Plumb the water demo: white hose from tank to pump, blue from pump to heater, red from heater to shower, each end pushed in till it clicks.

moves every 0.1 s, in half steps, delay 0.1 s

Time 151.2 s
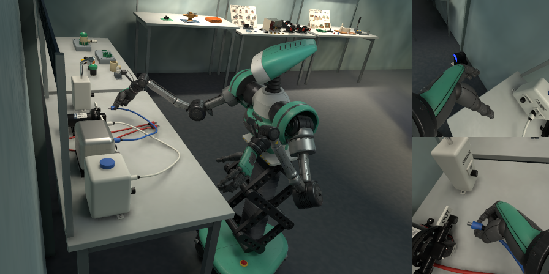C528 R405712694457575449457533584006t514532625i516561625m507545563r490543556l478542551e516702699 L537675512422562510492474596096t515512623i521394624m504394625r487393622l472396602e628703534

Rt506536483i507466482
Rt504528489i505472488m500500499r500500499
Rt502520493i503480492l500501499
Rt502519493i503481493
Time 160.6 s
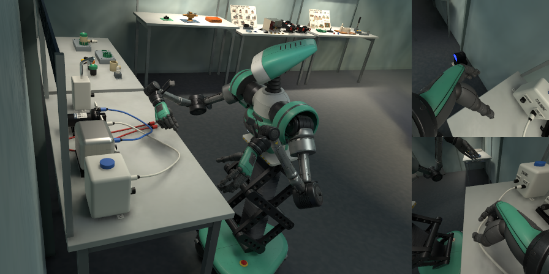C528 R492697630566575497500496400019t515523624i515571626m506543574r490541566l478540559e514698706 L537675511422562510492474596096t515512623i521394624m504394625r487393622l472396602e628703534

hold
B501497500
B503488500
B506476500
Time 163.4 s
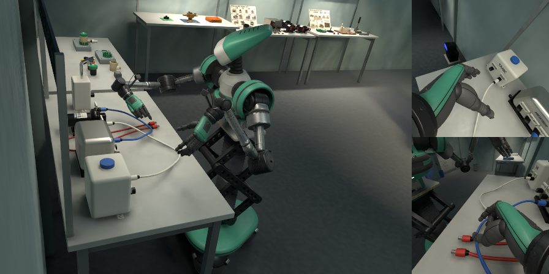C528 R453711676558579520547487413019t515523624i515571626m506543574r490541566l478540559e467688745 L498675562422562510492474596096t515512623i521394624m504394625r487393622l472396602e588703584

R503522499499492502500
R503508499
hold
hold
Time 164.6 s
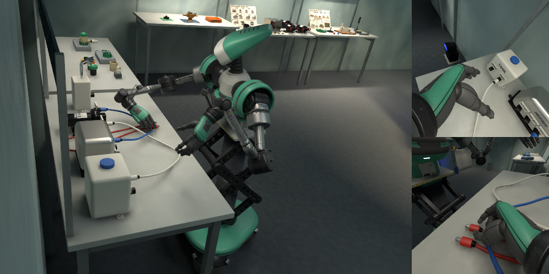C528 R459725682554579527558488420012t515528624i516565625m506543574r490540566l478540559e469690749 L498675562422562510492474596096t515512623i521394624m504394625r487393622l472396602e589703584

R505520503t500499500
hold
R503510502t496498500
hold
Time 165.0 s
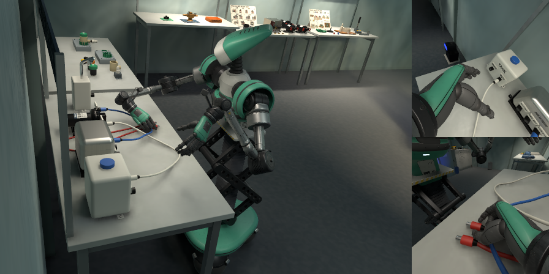C528 R459727682555579528558488420012t519528624i515568625m506543574r490540566l478540559e469691750 L498675562422562510492474596096t515512623i521394624m504394625r487393622l472396602e588703584

Rt494496500
R502508501t493496500
Rt492496501
R502508501497500501500t491495501
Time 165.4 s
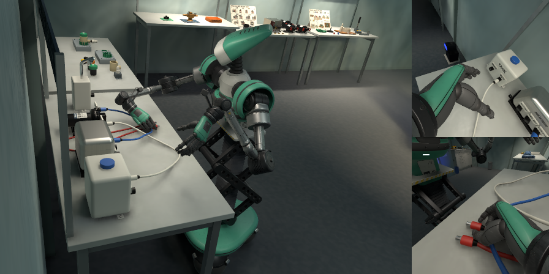C528 R459727682554579528558488420013t519528623i515568625m506543574r490540566l478540559e469691750 L498675562422562510492474596096t515512623i521394624m504394625r487393622l472396602e588703584

R502506501493500507500
R503506502488502514500t490495501
R502504504485504519500t489495500
R502504504485502519500t488494500
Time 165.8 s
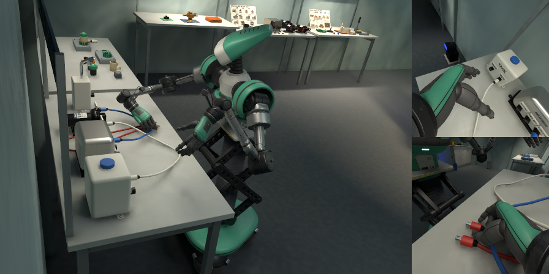C528 R460727682547585522558488420013t519527624i515568625m506543574r490540566l478540559e470691755 L498675562422562510492474596096t515512623i521394624m504394625r487393622l472396602e588703584

R499506502490502510500t488494500
Rt488494500
Rt488494500
Rt487494500
Rt493498501i500498500
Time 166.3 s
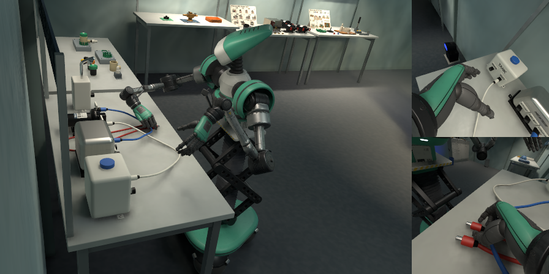C528 R460727682543588518558488420014t517527624i515568625m506543574r490540566l478540559e471691757 L498675562422562510492474596096t515512623i521394624m504394625r487393622l472396602e589703584

R494510501t497502500i500496500
R492510502t498503500
Rt498503500i500496500
Rt496502500i500496500
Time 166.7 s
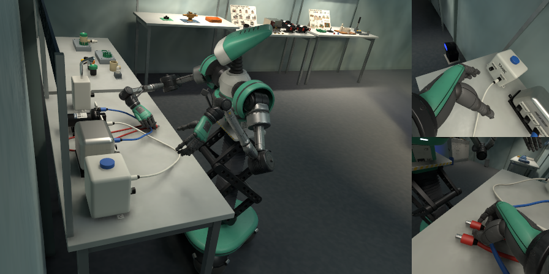C528 R459727683544588518558488420009t519530624i516565625m506543574r490540566l478540559e471691757 L498675562422562510492474596096t515512623i521394624m504394625r487393622l472396602e588703584

Rt495499501i499500500
Rt496507498i501491497m500500499r500500499
R503502502t498518494i503481493m500500497r500500497l501500498
R508496506t499526489i505474489
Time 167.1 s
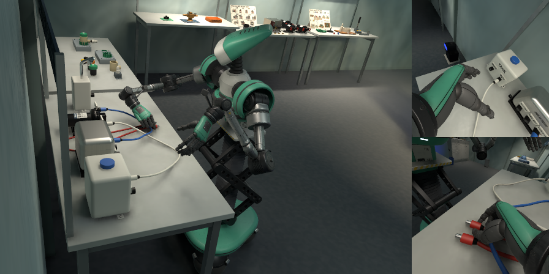C528 R458727683543588518558488420007t519531624i515563625m506543574r490540566l478540559e471691757 L498674562422562510492474596096t515512623i521394624m504394625r487393622l472396602e588703584

R518488512m500500497r500500497l501501497
R526480518t500522491i504477491m500500497r500500497
R531474522t499513496i502485495m500500497l500500498
R530472523t499510497i502489497m500500497r499500497l500500498
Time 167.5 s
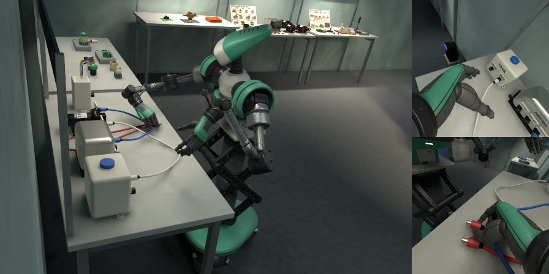C528 R463724686543588518558487420005t518533623i515562625m507543570r491540562l479540556e472691761 L498675562422562510492474596096t515512623i521394624m504394625r487393622l472396602e588703584

R525472520500500500500t499510497m500500497l500500498
R519474515m500500497r500500497l500501498
R510482507m500500497r500501497l500501498
hold
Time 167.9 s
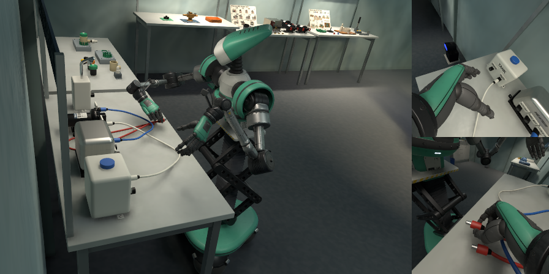C528 R467719689543589518558487420006t517532624i516563625m507544566r490540559l478541553e474690767 L498675562422562510492474596096t515512623i521394624m504394625r487393622l472396602e588703584

Rt501511497m500501498l500501498
hold
R500500500501500498500m500501498r500501499
R506506499508504496500
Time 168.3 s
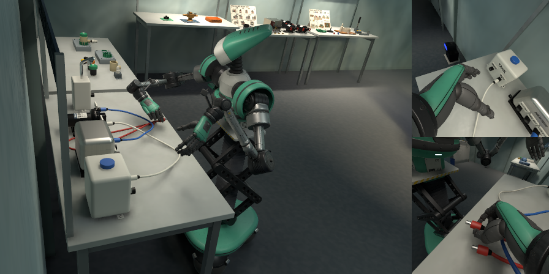C528 R467718689544588518558487420007t518532624i516563625m507545563r490541557l478542551e474690768 L498675562422562510492474596096t515512623i521394624m504394625r487393622l472396602e588703584

R512512496515506493500
R512518496520510489500
R511518498522512489500
R510520500522512486500
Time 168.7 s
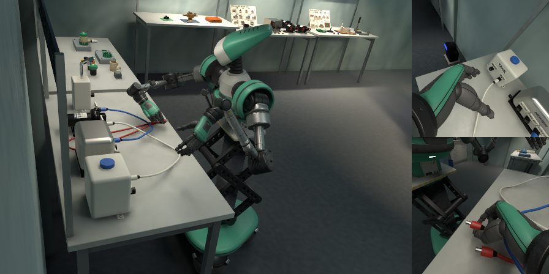C528 R470721689550583525553493416007t518532624i516563625m507545563r490542556l478542551e473690766 L498675562422562510492474596096t515512623i521394624m504394625r487393622l472396602e588703584

R509522501519510486500e499500494
R506522502513508492500
R505518503
R505512503
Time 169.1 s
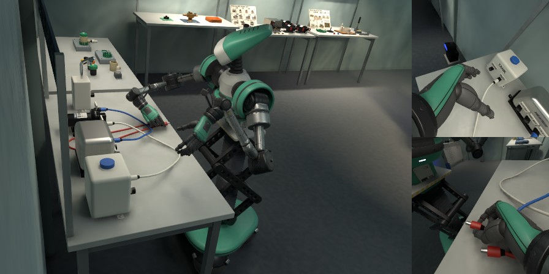C528 R472725689558576531547500412007t518532624i516563625m507545563r490542556l478542551e473691765 L498675562422562510492474596096t515512623i521394624m504394625r487393622l472396602e589703584

R502504501500500500500t502511497r500501499
hold
hold
Rt501508498i501492498
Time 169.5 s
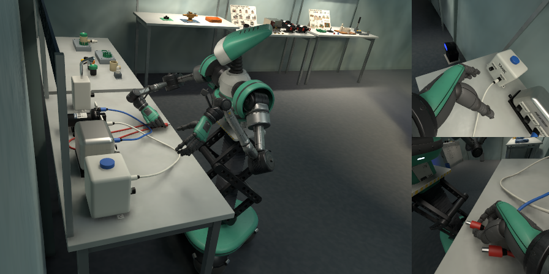C528 R472726690558575531547500412007t519532624i516562625m507545563r490543556l478542551e474691765 L498675562422562510492474596096t515512623i521394624m504394625r487393622l472396602e589703584

Rt500503499i500497499
Rt500499500i500501500
Rt500499500i500501500
Rt500498500i500502500
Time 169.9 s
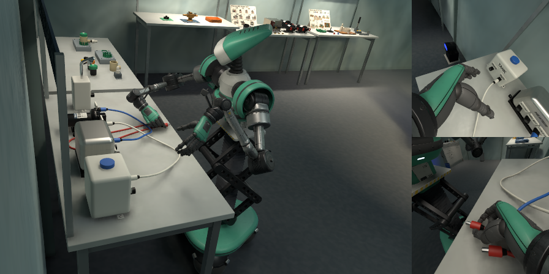C528 R472726690558576531547500412009t519530624i515564625m507545563r490543555l478542551e474691765 L498675562422562510492474596096t515512623i521394624m504394625r487393622l472396602e589703584

Rt500498500i500502500
Rt500497500i500503500
Rt499497500m500499504r500500503l500499501
Rt498497500i500502500m500498507r500499504l501498505
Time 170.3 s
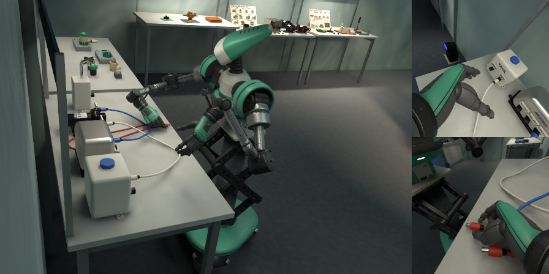C528 R472726690558576531547500412013t518528624i515567625m507545563r490543556l478542551e474691765 L498675562422562510492474596096t515512623i521394624m504394625r487393622l472396602e589703584

Rt498498500m500499508r500498507l500498504
Rt498498500m500500503r500499504l501498504
R500506500m500500502r499500504l501498503
R500512500t499499500m500500502r500500502l501499503
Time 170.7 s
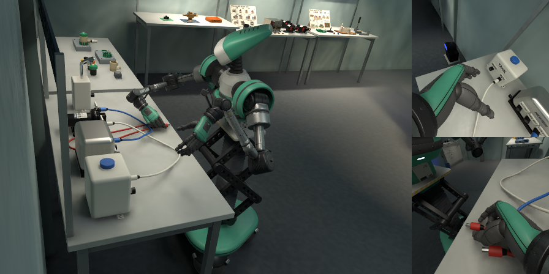C528 R472726690558576531547500412016t516525624i515568625m507543570r490541562l479539556e474691765 L498675562422562510492474596096t515512623i521394624m504394625r487393622l472396602e589703584

R502510501r500500502
R502506501t499500500m499500502r500500502
Ri499501500m499500502l500500501
Rt498500500r500499501
Rr500499501l500501501
Ri499500500m500501501
Rt499506499i500494499m500501500r500500499l500501500
R503506502t500516496i502485496m500500497r500500497l500500498
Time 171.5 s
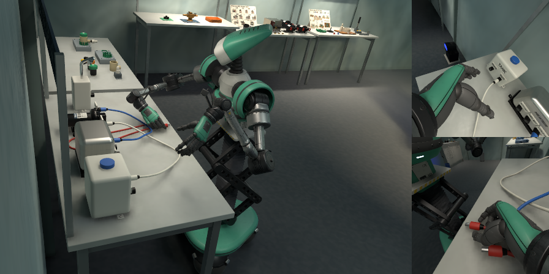C528 R472727689558576531547499412016t516525624i516568625m506543574r490540566l479539559e474692765 L498675562422562510492474596096t515512623i521394624m504394625r487393622l472396602e589703584

Rt501525492i503476492
Rt501524491i503478491m500500497r500500497l501500497
Rm500500497r500500497
Ri504478492m500500497r500500497l501501498
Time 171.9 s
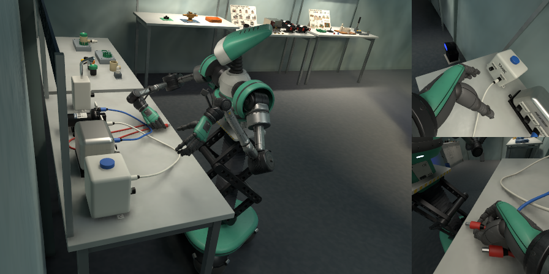C528 R472728690558576531547499412006t517532623i516562624m506543571r490540563l479539557e474692765 L498675562422562510492474596096t515512623i521394624m504394625r487393622l472396602e589703584

R501502503t501523492m500500497r500500497l501501498
R501496503m500500497l500500498
R502486501i503478491m500500497r500501497l500500498
R499470502500508500500t501521492m500500497l500500498
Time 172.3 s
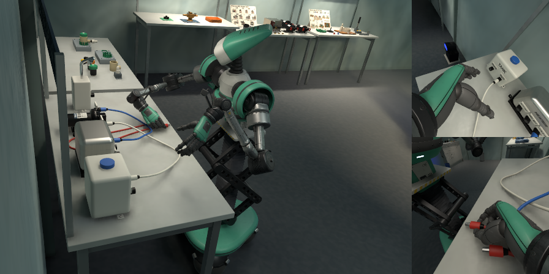C528 R472727690558576531547500412005t516533623i517562625m506543567r490540559l479540554e474692766 L498675562422562510492474596096t515512623i521394624m504394625r487393622l472396602e589703584

R494458501500516500500t501513496i501486495r500501498l500501498
R489450502500526500500t501509498i500489497m500501498
R483448503500534500500r499501499l500501499
R478452504500538500500t501511497m500501499l500501499
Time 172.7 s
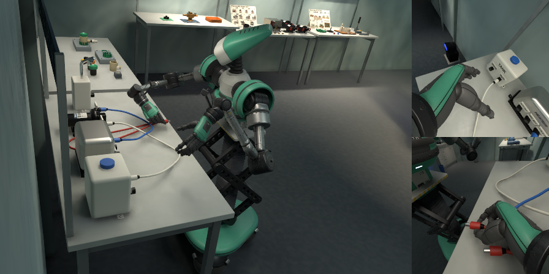C528 R471720690561576524538500407006t516532623i517562625m506544564r490541557l479541552e474689770 L498675562422562510492474596096t515512623i521394624m504394625r487393622l472396602e589703584

R478460504500536500500r500501499
R486476503498524499500t501513496i501488496r500502499
R494492501t501515495i502485495
Rt501513496i502487496
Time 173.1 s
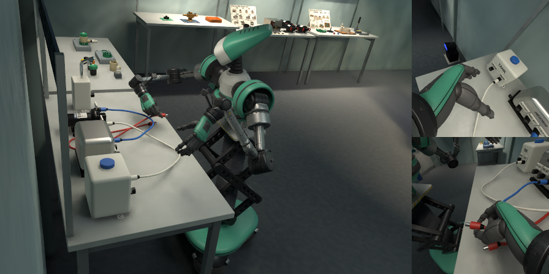C528 R467711690565576509515500401007t515532624i516562625m506545563r490542556l478542551e477686777 L498675562422562510492474596096t515512623i521394624m504394625r487393622l472396602e589703584

Rt501511497i502489497
hold
R499498502502502501500t501513496i501487495
R494494505503510499500t501515495i502484494
